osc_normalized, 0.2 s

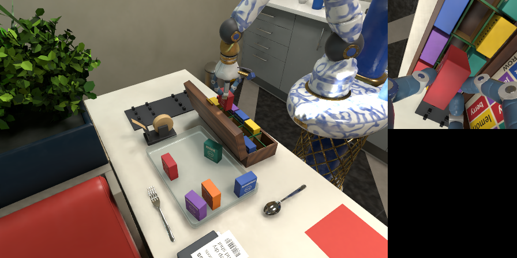R 390 -204 164, -6 -14 -99, 100 -7 -5, 25, tips 0 -29 147, 12 12 143, -11 12 143. Base. Camera 884 426 674, -36 -66 -66, -86 51 -4

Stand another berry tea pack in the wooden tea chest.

[-0.003, -0.006, -0.026, 0.000, 0.000, 0.000, 0.85, 0.000, 0.000, 0.000, 0.000, 0.000, 0.000, 0.000, 0.000, 0.000, 0.000, 0.000, 0.000]
